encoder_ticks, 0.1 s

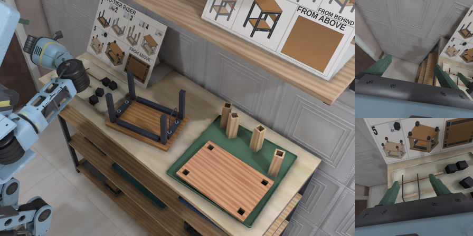R joints 128 -1 -98 84 -130 90 93, 619 48 99, 70 -17 -69, -15 -98 9, 78. L joints 107 66 -53 120 58 -80 -132, 588 341 217, 77 0 -64, 0 -100 0, 110. Torso joints 319. Base. Camera -197 -1084 1158, 55 38 -74, 57 -82 1
3505,2039,936,2999,574,3075,3110,78,3271,2798,1445,3409,2703,1136,549,110,319,0,0,2048

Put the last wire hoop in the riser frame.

3462,1997,910,2962,507,3072,3210,78,3271,2798,1445,3409,2703,1136,549,110,320,0,0,2048
